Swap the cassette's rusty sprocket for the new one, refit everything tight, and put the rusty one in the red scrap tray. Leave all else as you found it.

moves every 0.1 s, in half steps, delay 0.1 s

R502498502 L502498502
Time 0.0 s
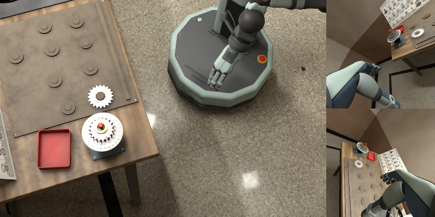C568 R469816494500600500440500420081t513490603i518589604m503590605r489590602e498794570 L550840417499600500560501580081t513510603i518411604m503411605r489410602e626802457

R500494502 L502494502
R500484502e500486498 L500484502e498486498
R502470502e496470501 L500470502e498470498
R503456504e500458498 L502456502e498458500
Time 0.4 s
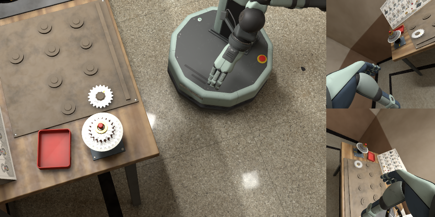C568 R469812494500600500440500420081t513490603i518589604m503590605r489590602e498790570 L550837417500600500560501580081t513510603i518411604m503411605r489410602e626799457

R501448504e507454493 L502446502e496454503
R502450502e505456493 L500448502e494456503
R502456502e499460496 L500458502e498460498
R500458502e499460496 L500458502e498460498
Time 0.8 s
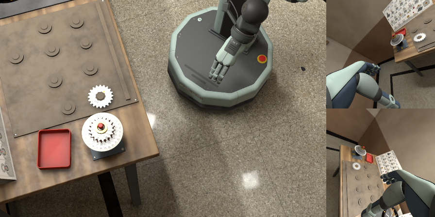C568 R469802494500600500439500420081t513490603i518589604m503590605r489590602e499780569 L550826417499600500560501580081t513510603i518411604m503411605r489410602e626789458

R500458502e500460498 L502458502e498460498
R502458502e500460498 L503458504e500460500
R502460502e498460498 L503460504e500460498
R502460502e498460498 L500460502e498460498
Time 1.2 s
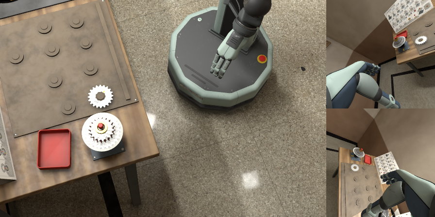C568 R469793494500600500439500420081t513490603i518589604m503590605r489590602e499771569 L550817417499600500560501580081t513510603i518411604m503411605r489410602e626780458

R500462502e496460501 L500462502e498460498
R500470502e491464506 L500470502e501464494
R501484504e490480504 L502486502e501480494
hold
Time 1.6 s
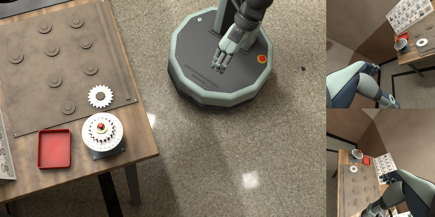C568 R469787494500600500440500420081t513490603i518589604m503590605r489590602e498765570 L550811417499600500560501580081t513510603i518411604m503411605r489410602e626774458

R502500502
L500496502
hold
hold
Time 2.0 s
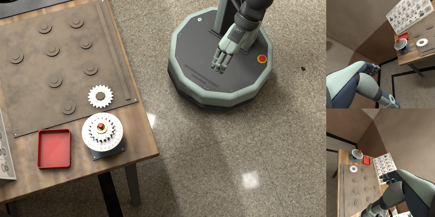C568 R469787494500600500440500420081t513490603i518589604m503590605r489590602e497764570 L550811417500600500560501580081t513510603i518411604m503411605r489410602e626773457

B502502498
B506507493
B512514486
B517521480
B523527474
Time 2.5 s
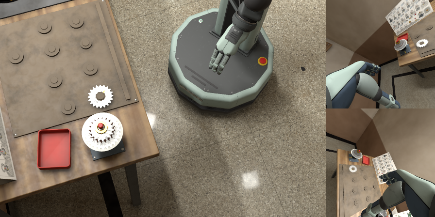C568 R468787493500600499437500422081t513490603i518589604m503590605r489590602e500764566 L547810414500600499562501578081t513510603i518411604m503411605r489410602e624773449

B528532469
B532537464
B536541460
B540545455
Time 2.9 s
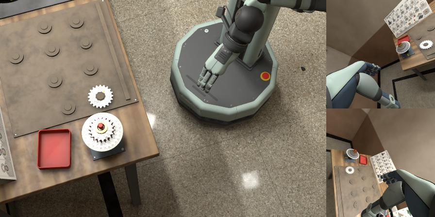C568 R467787484500600500430500429081t513490603i518589604m503590605r489590602e506764554 L537811397499600500569501572081t513510603i518411604m503411605r489410602e617773424

B542547452
B544549451
B546551450
B547552449
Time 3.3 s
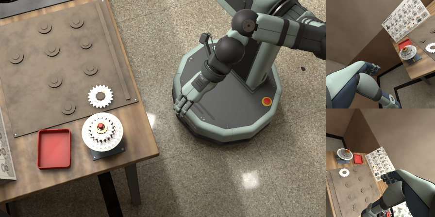C568 R464787474500600500420500440081t513490603i518589604m503590605r489590602e513764537 L521811378499600500579501561081t513510603i518411604m503411605r489410602e603773392

B546551449
B544550450
B542548452
B540545455
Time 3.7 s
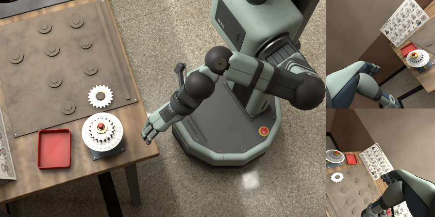C568 R459787463500600500412500453081t513490603i518589604m503590605r489590602e517764519 L500811359499600500588500548081t513510603i518411604m503411605r489410602e584773361

B537542458
B533538462
B529533467
B524527473
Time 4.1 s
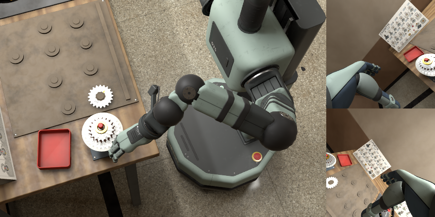C568 R454787457500600500407500463081t513490603i518589604m503590605r489590602e518764508 L483811349499600500593500538081t513510603i518411604m503411605r489410602e570773344

B519522479
B514516485
B508509491
hold
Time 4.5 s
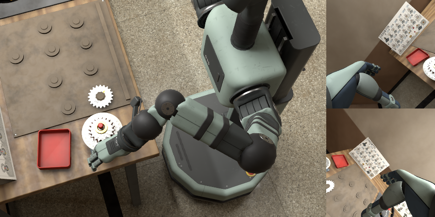C568 R451787453500600500405500470081t513490603i518589604m503590605r489590602e518764499 L472811343499600500595500531081t513510603i518411604m503411605r489410602e557773332

hold
hold
hold
hold
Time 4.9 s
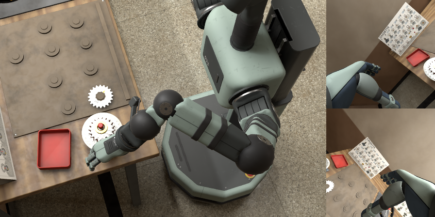C568 R451786454500600500405500470081t513490603i518589604m503590605r489590602e518764499 L472810344499600500595501531081t513510603i518411604m503411605r489410602e557773332

hold
hold
hold
hold
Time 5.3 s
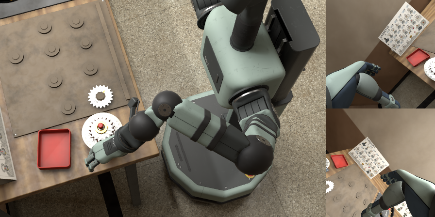C568 R450787453500600500405500470081t513490603i518589604m503590605r489590602e518764498 L471811343499600500595500531081t513510603i518411604m503411605r489410602e557773332

Lt508496501i500497499m500499500
Lt533475500i501490495m500490498r500496499
Lt549449488i503477486m500482496r498486494
Lt541429471i504473480m500467485r497480490
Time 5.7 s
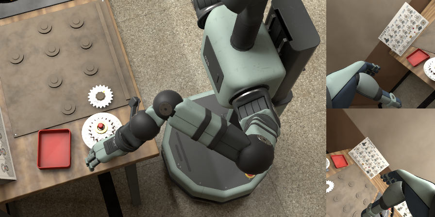C568 R451787453500600500405500470081t513490603i518589604m503590605r489590602e518764498 L472811343499600500595501531081t533499605i518406602m503405605r489408602e557773332

Lt507425460r497478487
Lt486447469i502489490m500481486r498486490
Lt485474484i501495495r499493494
Lt489492497i501499499m500500499
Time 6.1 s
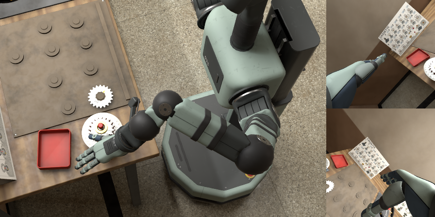C568 R451787453500600500405500470081t513490603i518589604m503590605r489590602e518764498 L472811343499600500595501531028t555419566i522383586m503374589r486384589e557773332

Lt495502505i501507506m500530517r500512508
Lt491509511i502513511m501575510r502549514
Lt485515513i502523515m501588474r505580490
Lt481514510i502516510m501562450r505570456
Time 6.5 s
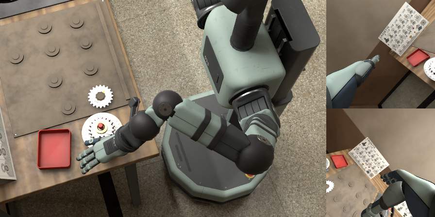C568 R451787453500600500405500470081t513490603i518589604m503590605r489590602e518764498 L472811343499600500595501531000t545421572i523391593m504425605r487414601e557773332

Lt485510505i500512506r504538452
Lt493506502i500505502
Lt497503500m500499494
Lr500499495
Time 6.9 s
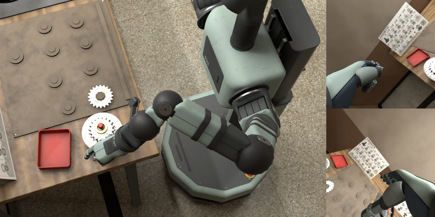C568 R451787453500600500405500470081t513490603i518589604m503590605r489590602e518764498 L472811343499600500595501531000t528432579i524406601m504467556r492469555e557773332

L502502500500502500500
L502512500502506498500
L500528498504514497500t500501500
L499546496504522497500r500500499
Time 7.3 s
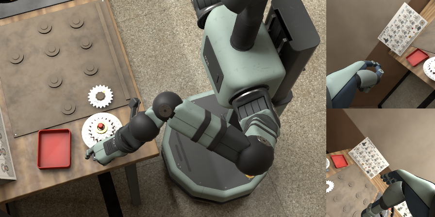C568 R451787453500600500405500470081t513490603i518589604m503590605r489590602e518764498 L472812343500600500596500529000t527434579i524407602m504466554r492468550e557773331

L501562496506530497500e498544452
L506572497510538498500e501560441
L512582500510544500500e508570436
L519588505511546506500e518578436
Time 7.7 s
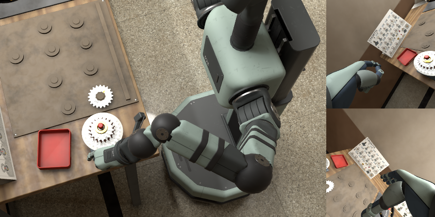C568 R450787453500600500405500470081t513490603i518589604m503590605r489590602e518764498 L472827343503600506600497502000t527435579i524407602m504466554r492468549e558787318

L524590510514546510500e526588437
L531584513515544516500e535594444
L537578514516540522500e549598452
L543570517514536526500e559596462
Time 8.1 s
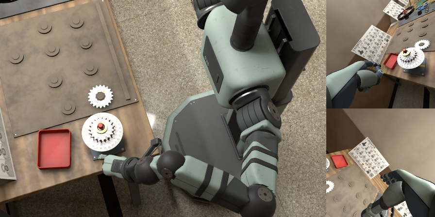C568 R451787453500600500405500470081t513490603i518589604m503590605r489590602e518764499 L477847345497599515595507468000t527435579i524407602m504466554r492468549e567807305

L546558519513532528500e565588473
L545546517511526529500
L543536515509518529500
L541526514506512527500
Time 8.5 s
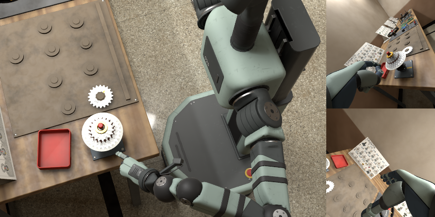C568 R451787453500600500405500470081t513490603i518589604m503590605r489590602e518764498 L486859349481595526581530450000t527435579i524407602m504466554r492468549e582824302

L536518512504508526500
L530512509502506522500
L523506506501504516500
L517502503500502510500
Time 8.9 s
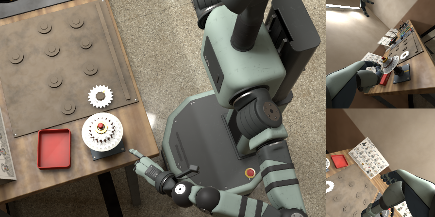C568 R451787453500600500405500470081t513490603i518589604m503590605r489590602e518764498 L492862351466590529572544447000t527435579i524407602m504466554r492468549e591831303

L509500503499500506500
hold
hold
hold
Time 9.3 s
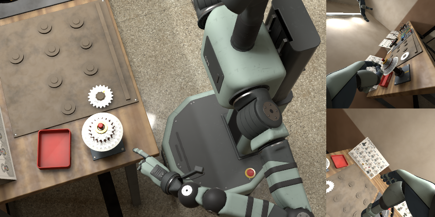C568 R451787453500600500405500470081t513490603i518589604m503590605r489590602e518764498 L493863351462588529569548446000t527435579i524407602m504466554r492468549e595833304

hold
L503498504
L505496503
hold
L503498504
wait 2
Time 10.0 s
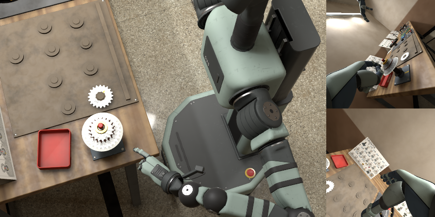C568 R451787453500600500405500470081t513490603i518589604m503590605r489590602e518764498 L494863351462588529569548446000t527435579i524407602m504466554r492468549e595834304

hold
Rr500496501
Ri501500500m501500500r500476499
Ri502500500r501449481
Rm502500500r502450459
Rr503471459
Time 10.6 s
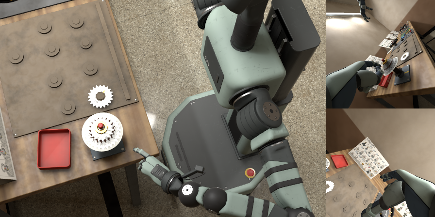C568 R451787453500600500405500470081t513490603i519589604m504590605r488551594e518764498 L494863351462588529569548446000t527435579i524407602m504466554r492468549e595834304

Rr502492471
hold
Rr500500495
R500500500r500500498
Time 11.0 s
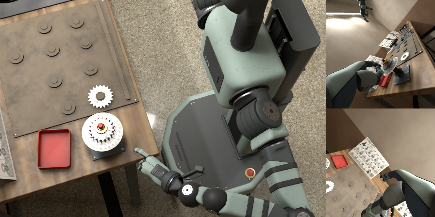C568 R451787453500600500405500470081t513489603i520589604m505590605r492534556e518764498 L494863351462588529569548446000t527435579i524407602m504466554r492468549e595834304

R494508491502496502500
R483524468509486503500
R472546438512476502500
R465568408515468504500
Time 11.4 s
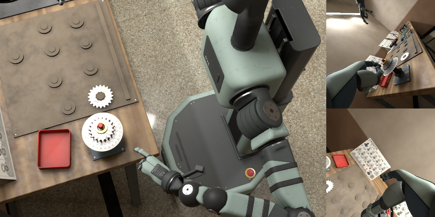C568 R447792445498600506408501461081t513489603i520589604m505590605r492534556e514765495 L494862351462588529569548446000t527435579i524407602m504466554r492468549e595834304

R469590383515458504500 L500500500
R480610365511450502500
R500624352504444499500e423540448
R524626350497444496500e424550445
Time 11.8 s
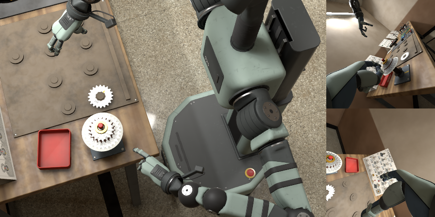C568 R442812421494599513424504435081t513489603i520589604m505590605r492534556e504768486 L494863351462588529569548446000t527435579i524407602m504466554r492468549e595834304

R546624357493446493500e433554448
R563610374488452490500e442552455
R568588398486460490500e453548463
R561564427486470490500
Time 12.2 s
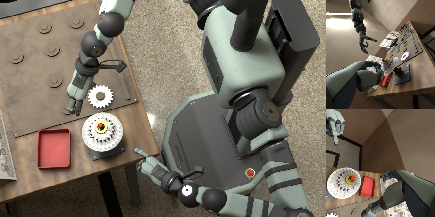C568 R453840388497600505457503410081t513489603i520589604m505590605r492534556e487781473 L494863351462588529569548446000t527435579i524407602m504466554r492468549e595834304

R543538454489482492500
R521514482493492497500
R508504499
hold
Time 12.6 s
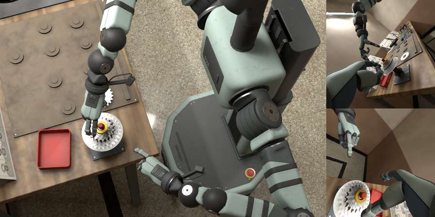C568 R459845381500600500465500406081t513489603i520589604m505590605r492534556e485785471 L494863351462588529569548446000t527435579i524407602m504466554r492468549e595834304

hold
R500498502
hold
hold
R503496506
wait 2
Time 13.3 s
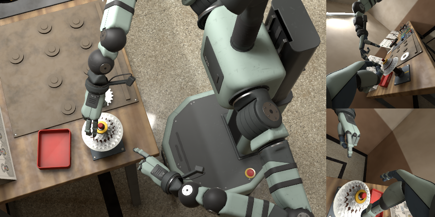C568 R459845381500600500465500406081t513489603i520589604m505590605r492534556e485785471 L494863351462588529569548446000t527435579i524407602m504466554r492468549e595834304

hold
R500508502t500502501i500495501m500498500
R501516504t500505501i500492501m500494500
R501518504t500508501i500489501m500491500
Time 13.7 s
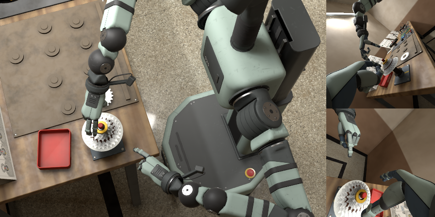C568 R459847381500600500465500406081t513491604i520584605m505587605r492534556e484785471 L494863351462588529569548446000t527435579i524407602m504466554r492468549e595834304

R501518504t500510501i500490500m500490500
R503518504t500511500i500490500m500489500
R502518502t500511500i500489500m500489500
R502518502t500511500i500489500m500489500
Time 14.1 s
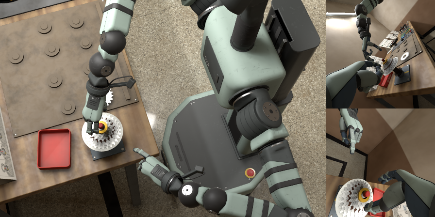C568 R459851381500600500465500406056t513504605i520571605m505574605r492534556e483787471 L494863351462588529569548446000t527435579i524407602m504466554r492468549e595834304

R501518504t500511500i500489500m500489500
R501518504t500511500m500489500
R501516504t500510500i500495500
R501510504t500503500i500496500m500495500
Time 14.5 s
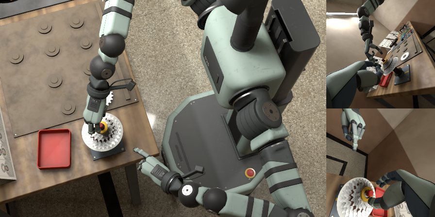C568 R459855382500600500465500406032t513517605i520560605m505561605r492534556e482789471 L494863351462588529569548446000t527435579i524407602m504466554r492468549e595834304

Rt500503500m500496500
R502498502t500503499i500497499m500498499
Rt501513497i500493498m500494498r500500498
Rt500502500i501500500m500499500r500501500
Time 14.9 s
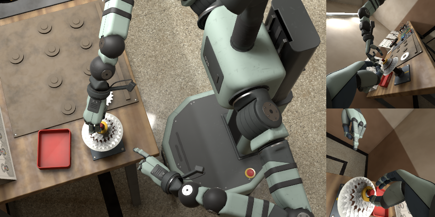C568 R459855381500600500465500406022t513522604i520556605m505557604r492534555e482789471 L494863351462588529569548446000t527435579i524407602m504466554r492468549e595834304

Rt500505499i500498500m500498500r500500499
Rt499495501i500504501m500502501r500500501
hold
hold
R501508504i500501500
